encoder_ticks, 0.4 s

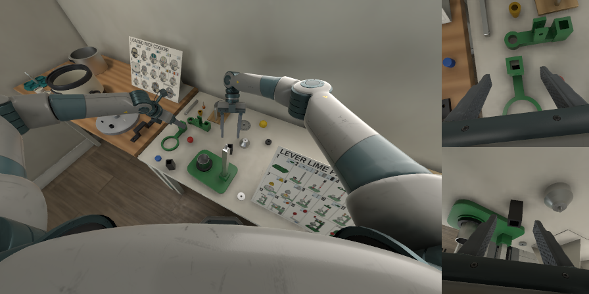R joints 77 5 -100 51 -68 97 46, 584 -25 94, -58 0 -82, 0 -100 0, 69. L joints 79 54 -103 106 -121 47 37, 656 271 94, 40 -21 -89, -47 -88 0, 93. Torso joints 775. Base. Camera 126 5 706, 53 2 -85, 4 -100 0
2924,2105,911,2631,1275,3156,2571,69,2942,2657,872,3254,676,2588,2464,93,775,0,0,2048

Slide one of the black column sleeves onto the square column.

2902,2119,902,2675,1260,3122,2589,53,2942,2657,872,3254,677,2588,2464,93,775,0,0,2048
